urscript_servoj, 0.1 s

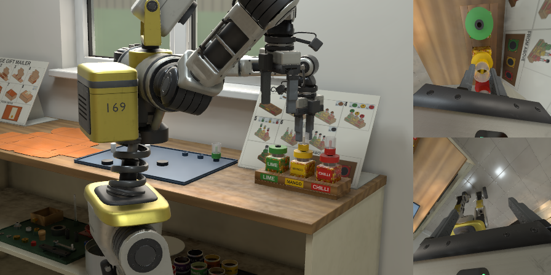R joints -18 130 48 130 -46 82 -120, 276 -197 1180, 0 0 -100, 0 -100 0, 110. L joints 85 24 -83 69 -96 93 -29, 545 132 1009, 1 0 -100, 96 28 1, 31. Torso joints 471. Base. Camera -405 -1454 1427, 37 90 -23, 93 -37 1
servoj([-0.3065, 2.2749, 0.8360, 2.2766, -0.8019, 1.4243, -2.0867]) # right
rq_move(0) # right
servoj([1.4867, 0.4104, -1.4519, 1.2088, -1.6760, 1.6193, -0.4999]) # left
rq_move(184) # left
set_torso([0.471])
set_base([0.000, 0.000, 0.0000])

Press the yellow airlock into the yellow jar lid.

servoj([-0.3049, 2.2765, 0.8387, 2.2716, -0.7977, 1.4288, -2.0886]) # right
servoj([1.4888, 0.4115, -1.4531, 1.2075, -1.6685, 1.6274, -0.5019]) # left
rq_move(154) # left
set_torso([0.470])
set_base([0.000, 0.000, -0.0001])
